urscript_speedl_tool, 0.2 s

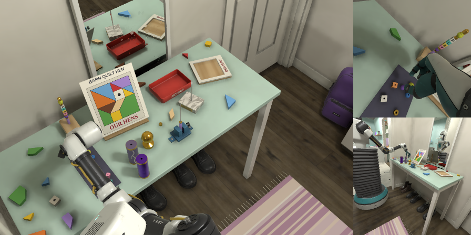R -388 1155 757, 0 100 0, -71 0 70, 13, tips 15 27 125, 15 66 126, 6 43 74, -10 40 66, -21 39 60. Base. Camera 2019, -1 78 62, 100 2 0

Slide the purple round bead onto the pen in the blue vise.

speedl(in_tool([-0.024, -0.077, 0.052, 0.00, 0.00, 0.00]), a=5)
rq_move(219)
set_thumb([0.000, 0.000, 0.000])
set_index([0.000, 0.000, 0.000])
set_middle([0.000, 0.000, 0.000])
set_ring([0.000, 0.000, 0.000])
set_little([0.000, 0.000, 0.000])
set_base([0.000, 0.000, 0.00])
